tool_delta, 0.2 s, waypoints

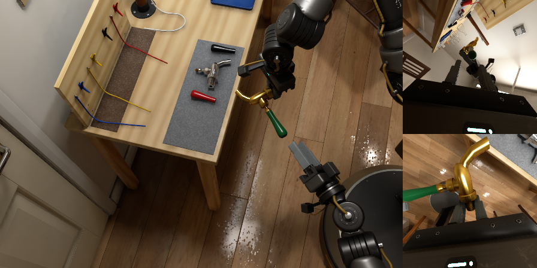R 108 1070 593, 1 100 -3, -44 3 90, 20. L 157 1065 424, -48 0 87, -53 -79 -30, 40. Camera 1231, -8 91 40, 100 8 0

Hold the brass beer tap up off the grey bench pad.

R496499497500500495480 L499499501500500500500
